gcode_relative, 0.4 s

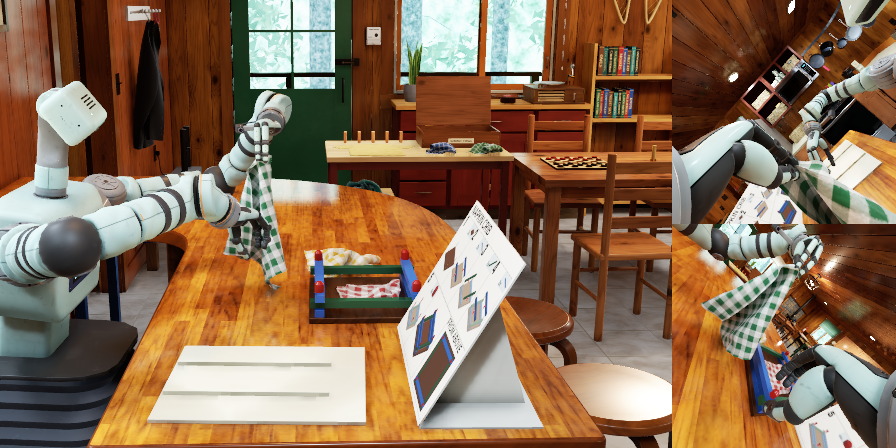R 489 -98 1172, 20 28 -94, 55 76 34, 28, tips 13 19 104, 18 60 105, 3 60 105. L 483 107 1316, 1 -60 -80, -2 80 -60, 0, tips 12 -30 105, 18 -39 104, 3 -38 105. Base. Camera 695 -1695 1626, -3 97 -24, 100 3 0

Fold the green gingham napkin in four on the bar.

T1 G91 G1 X0.0 Y-0.3 Z-0.1 A0.0 B0.0 C0.0 S28.3
T2 G91 G1 X3.2 Y-24.9 Z41.2 A-5.8 B0.1 C0.9 S0.0
